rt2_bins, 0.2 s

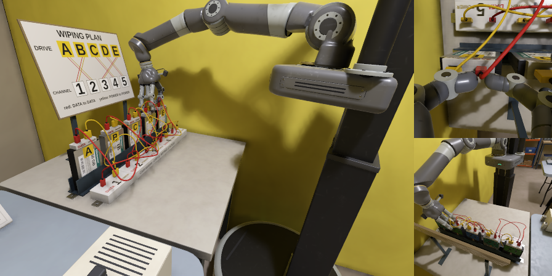R 763 46 189, -18 -19 -97, -30 94 -12, 7, tips 0 -18 158, 30 95 176, 0 12 160, -30 96 176. Base. Camera -53 755 454, 52 -76 -39, -80 -59 8

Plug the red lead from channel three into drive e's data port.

0 130 126 132 128 128 128 255 128 128 128 128 128 128 128 128 128 128 128 128 128 128 128
